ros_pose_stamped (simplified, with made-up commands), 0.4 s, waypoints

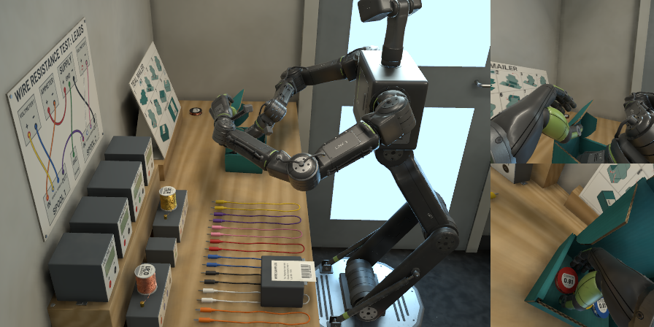R 489 -61 26, -1 -1 -100, 100 -7 -1, 64, tips 15 8 124, 21 86 125, 5 87 125, -13 86 122, -28 88 110. L 530 -54 239, -35 -81 -47, -56 59 -59, 34, tips 15 -22 124, 21 -71 125, 4 -72 125, -13 -72 122, -28 -74 109. Base. Camera 449 1630 1051, 2 -85 -53, -100 -2 0
right_pose: {position: {x: 0.4888, y: -0.0612, z: 0.0260}, orientation: {x: -0.730, y: -0.684, z: 0.006, w: 0.000}}
right_gripper: {position: 0.0636}
right_thumb: {thumb_x: 0.0147, thumb_y: 0.0077, thumb_z: 0.1243}
right_index: {index_x: 0.0208, index_y: 0.0858, index_z: 0.1253}
right_middle: {middle_x: 0.0046, middle_y: 0.0868, middle_z: 0.1254}
right_ring: {ring_x: -0.0126, ring_y: 0.0864, ring_z: 0.1217}
right_little: {little_x: -0.0279, little_y: 0.0882, little_z: 0.1095}
left_pose: {position: {x: 0.5305, y: -0.0542, z: 0.2393}, orientation: {x: 0.183, y: -0.838, z: 0.417, w: 0.300}}
left_gripper: {position: 0.0344}
left_thumb: {thumb_x: 0.0149, thumb_y: -0.0222, thumb_z: 0.1241}
left_index: {index_x: 0.0211, index_y: -0.0714, index_z: 0.1251}
left_middle: {middle_x: 0.0045, middle_y: -0.0718, middle_z: 0.1248}
left_ring: {ring_x: -0.0127, ring_y: -0.0719, ring_z: 0.1216}
left_little: {little_x: -0.0277, little_y: -0.0741, little_z: 0.1090}
base: {forward: 0.0000, left: 0.0000, turn_left: 0.000}

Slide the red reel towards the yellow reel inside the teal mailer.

right_pose: {position: {x: 0.4792, y: -0.0711, z: 0.0926}, orientation: {x: -0.727, y: -0.687, z: 0.006, w: 0.001}}
right_gripper: {position: 0.0635}
right_thumb: {thumb_x: 0.0147, thumb_y: 0.0073, thumb_z: 0.1243}
right_index: {index_x: 0.0207, index_y: 0.0857, index_z: 0.1253}
right_middle: {middle_x: 0.0045, middle_y: 0.0863, middle_z: 0.1254}
right_ring: {ring_x: -0.0125, ring_y: 0.0860, ring_z: 0.1216}
right_little: {little_x: -0.0281, little_y: 0.0882, little_z: 0.1095}
left_pose: {position: {x: 0.5306, y: -0.0540, z: 0.2393}, orientation: {x: 0.183, y: -0.839, z: 0.416, w: 0.299}}
left_gripper: {position: 0.0343}
left_thumb: {thumb_x: 0.0146, thumb_y: -0.0223, thumb_z: 0.1241}
left_ring: {ring_x: -0.0121, ring_y: -0.0717, ring_z: 0.1211}
left_little: {little_x: -0.0276, little_y: -0.0746, little_z: 0.1095}
base: {forward: 0.0000, left: 0.0001, turn_left: 0.000}
